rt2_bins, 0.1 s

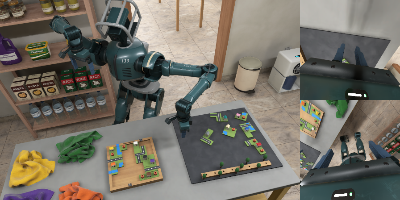R 350 -42 406, 0 0 -100, 0 -100 0, 110. L 280 506 91, 0 0 -100, -83 -56 0, 32. Base. Camera 1008 798 1090, -60 -40 -69, -49 87 -8

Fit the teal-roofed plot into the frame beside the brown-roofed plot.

0 128 128 128 128 128 128 0 112 139 127 126 128 124 181 128 128 128
